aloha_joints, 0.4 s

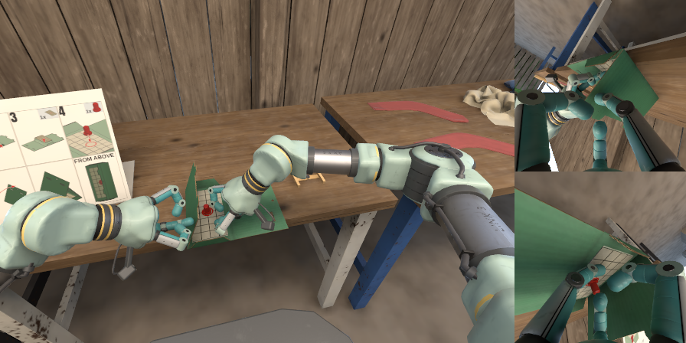R joints 79 33 -89 101 -108 61 133, 517 -13 16, 11 57 -82, -12 82 55, 10, tips 0 1 146, 16 10 108, -16 10 108. L joints 48 42 -47 125 -132 74 131, 476 52 82, 34 -72 -60, 23 68 -69, 10, tips 0 -1 146, 16 -9 109, -16 -10 109. Torso joints 248. Base. Camera 107 -18 513, 75 -17 -64, -22 -97 0
[0.835, 0.732, -0.819, 2.178, -2.302, 1.288, 2.281, 0.07, 0.000, -0.001, 0.146, 0.016, -0.009, 0.109, -0.016, -0.010, 0.109, 1.376, 0.582, -1.552, 1.759, -1.890, 1.069, 2.322, 0.07, 0.000, 0.001, 0.146, 0.016, 0.010, 0.108, -0.016, 0.010, 0.108, 0.248, 0.000, 0.000, 0.000]

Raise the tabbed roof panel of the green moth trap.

[0.832, 0.753, -0.805, 2.176, -2.274, 1.283, 2.263, 0.07, 0.000, -0.001, 0.146, 0.016, -0.009, 0.109, -0.017, -0.010, 0.109, 1.372, 0.581, -1.556, 1.755, -1.892, 1.069, 2.321, 0.11, 0.000, -0.010, 0.151, 0.016, 0.009, 0.109, -0.016, 0.010, 0.109, 0.248, 0.000, 0.000, 0.000]
